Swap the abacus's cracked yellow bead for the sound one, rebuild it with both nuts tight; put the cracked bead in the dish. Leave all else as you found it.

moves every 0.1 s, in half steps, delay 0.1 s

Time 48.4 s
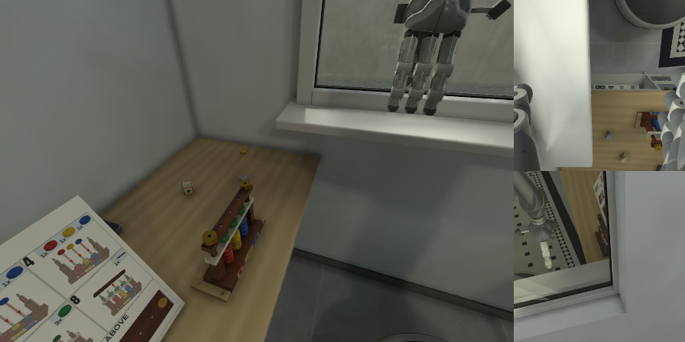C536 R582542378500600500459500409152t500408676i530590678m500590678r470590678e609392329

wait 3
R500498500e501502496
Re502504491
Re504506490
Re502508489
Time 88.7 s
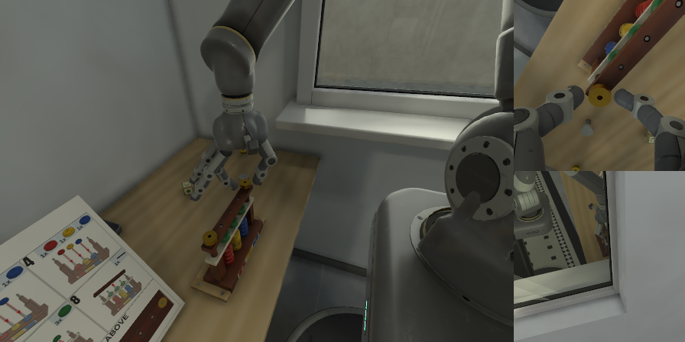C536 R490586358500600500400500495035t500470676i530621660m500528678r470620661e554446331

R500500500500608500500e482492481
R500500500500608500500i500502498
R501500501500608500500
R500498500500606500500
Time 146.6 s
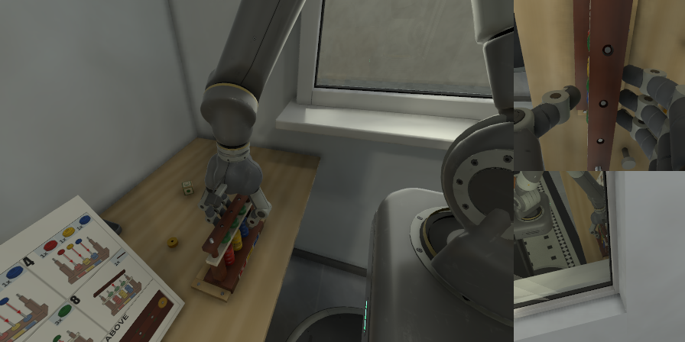C536 R484602344493600502407493536044t500466675i530532678m500532678r470532678e542450334

Rt500511500i500488500m500489500r500488500
Rt500511500i500494500m500490500r500495500
Rt500504500i500495500m500495500r500495500
Rt500499500i500499500m500501500r500499500
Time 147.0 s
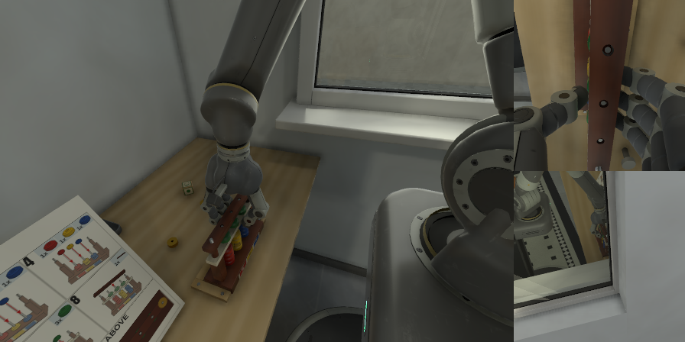C536 R484602344493600502407493536021t500477676i530521678m500521678r470521678e542450334

Rt500503498i500497499m500499499r500497499
Rt500508497i500496498m500496498r500496498
Rt500511496i500495498m500495498r500495498
hold
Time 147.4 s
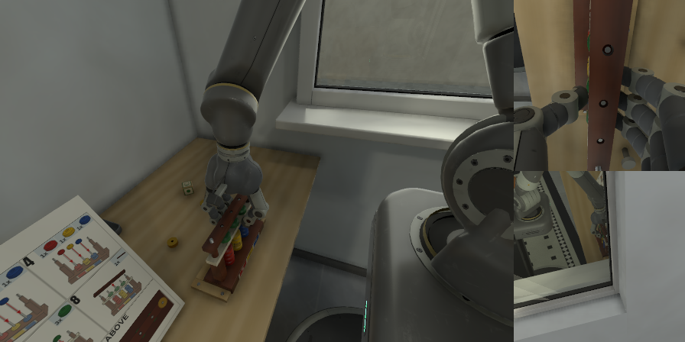C536 R484602344493600502407493536020t500477675i530520678m500520677r470520678e542450334

R500496500
R500490500
R500482500
R500476500
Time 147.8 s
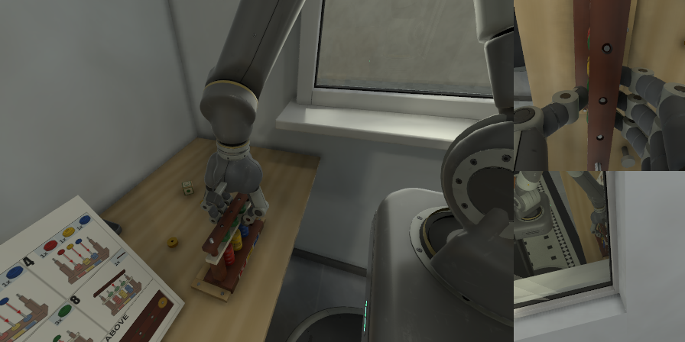C536 R484600344493600502407493536020t500477675i530520678m500520677r470520678e543449333

R500472500
R500470500
R500470500e522490487
R500470500
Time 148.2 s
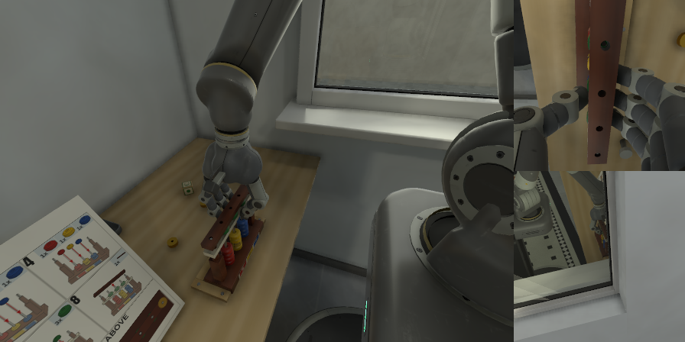C536 R484593344493600503407493536020t500477675i530520678m500520677r470520678e548446329

R500468500
R499464499
R499466499
R500476500
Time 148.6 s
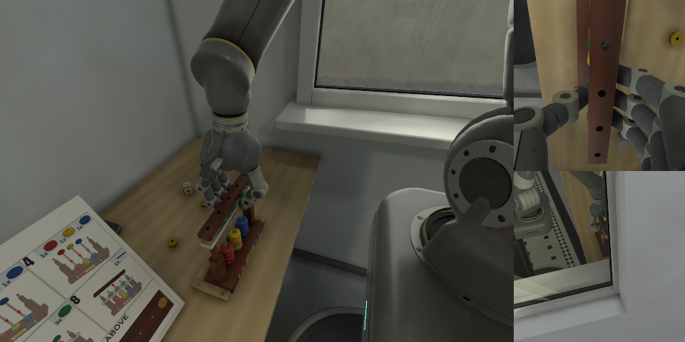C536 R484586344493600503407493536020t500477675i530520678m500520677r470520678e552443323

R500486503
hold
R500500500
hold
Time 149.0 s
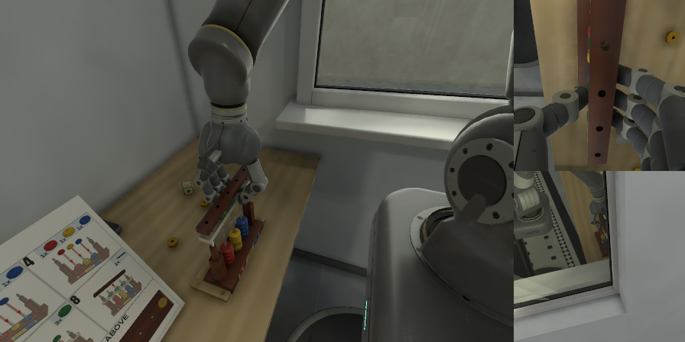C536 R484584344493600503407493536020t500477675i530520678m500520677r470520678e552442322

hold
R493498505
R484498512
R469500523
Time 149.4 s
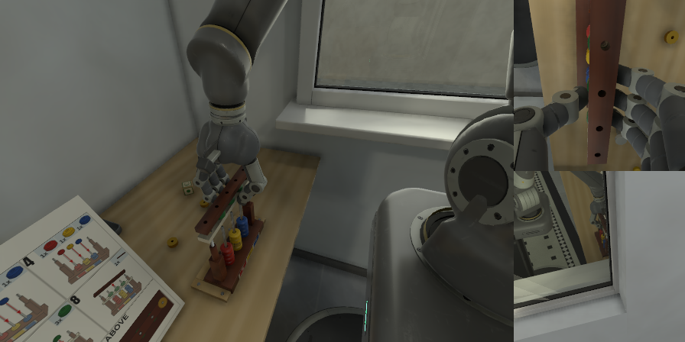C536 R483584345493600503407493536020t500477675i530520678m500520677r470520678e552443323

R454500531
R437500543
R426500552500502500500e465538560
R421502555e459544560
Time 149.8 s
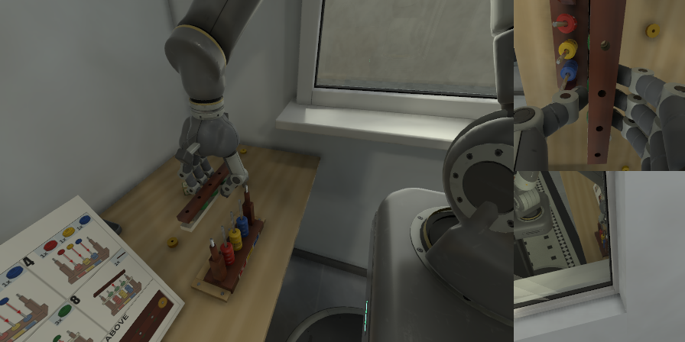C536 R470584354494600502407493536020t500477675i530520678m500520677r470520678e545449335

R421508555e453544555
R424522552e446550551
R430538548e446554548
R447560538e449556542
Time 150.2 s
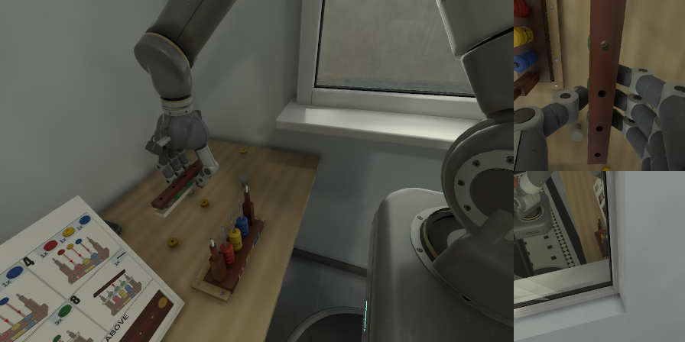C536 R453589366494600502407494537020t500477675i530520678m500520677r470520678e534461347

R465576525e453554538
R482588511501502501500e461550532
R495592503e466546526
R501584499e471540520
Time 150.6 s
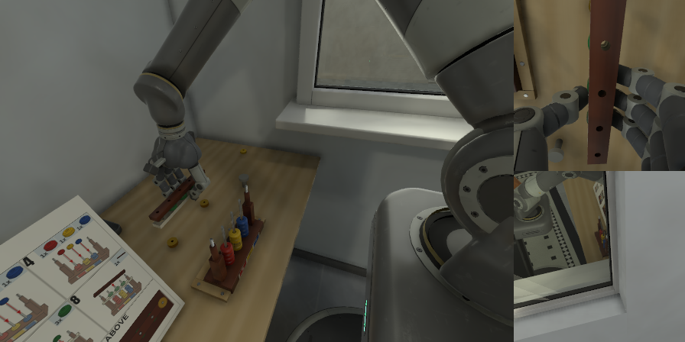C536 R448608369495600502408494538020t500477675i530520678m500520677r470520678e524473354

R501568499e475532516
R501548499e484524509
R501532499e489516506
R501522499
